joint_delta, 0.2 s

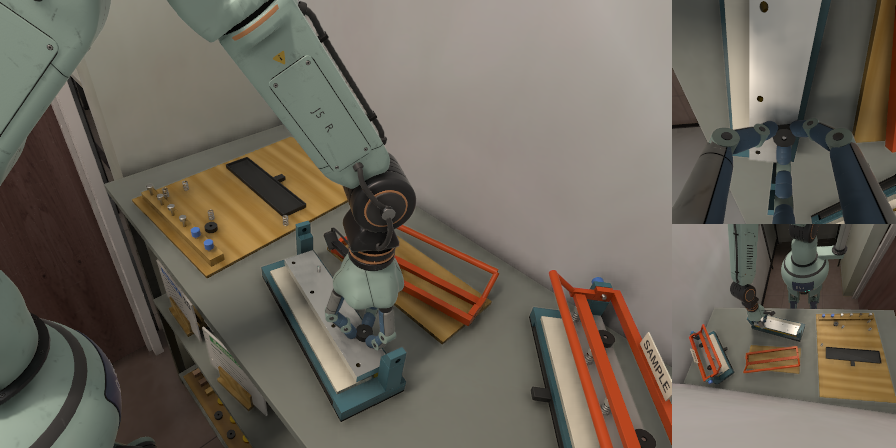R joints 26 32 110 3 33 6, 409 -210 67, -1 -1 -100, 82 -57 0, 19, tips 0 -17 146, 15 8 146, -17 9 146. Torso joints 304. Base. Camera 97 -504 614, 50 59 -63, 77 -63 3

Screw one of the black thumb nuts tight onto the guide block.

R500500497502505539485t500519490i476486484m522487486 B500500500
